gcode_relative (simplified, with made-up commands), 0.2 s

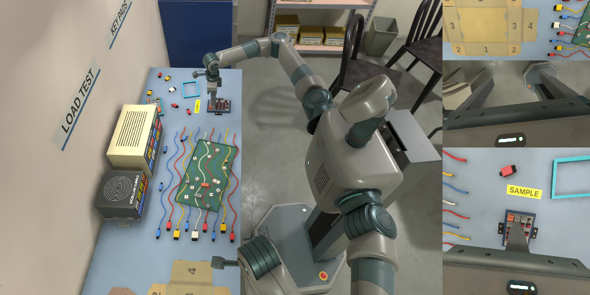R 460 -599 43, 0 0 -100, -14 -99 0, 0. L 430 335 273, 0 0 -100, 0 -100 0, 128. Base. Camera 512 476 1119, -5 -58 -81, -100 10 -1

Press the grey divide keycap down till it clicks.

T1 G91 G1 X-0.1 Y0.3 Z-0.8 A0.0 B0.0 C0.0 S0.3
